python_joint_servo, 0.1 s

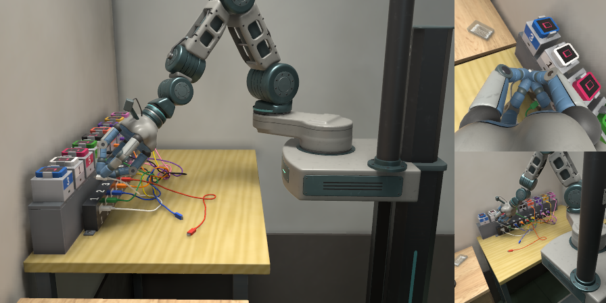R joints 31 -63 22 129 -11 -22 101, 596 228 140, 56 55 -62, 47 -83 -31, 7, tips 0 -15 157, 8 0 157, 0 11 158, -8 0 156. Torso joints 593. Base. Camera 267 1257 479, 5 -96 -27, -100 -5 0
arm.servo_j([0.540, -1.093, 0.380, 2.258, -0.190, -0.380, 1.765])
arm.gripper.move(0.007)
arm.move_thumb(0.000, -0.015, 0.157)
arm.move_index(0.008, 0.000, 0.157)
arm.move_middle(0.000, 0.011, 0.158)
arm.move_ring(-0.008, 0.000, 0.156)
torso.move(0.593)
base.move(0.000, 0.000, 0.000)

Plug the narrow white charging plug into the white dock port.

arm.servo_j([0.541, -1.058, 0.436, 2.220, -0.208, -0.418, 1.780])
arm.gripper.move(0.000)
arm.move_thumb(0.000, -0.004, 0.151)
arm.move_index(-0.007, 0.000, 0.148)
arm.move_middle(0.000, -0.007, 0.147)
arm.move_ring(0.007, 0.000, 0.147)
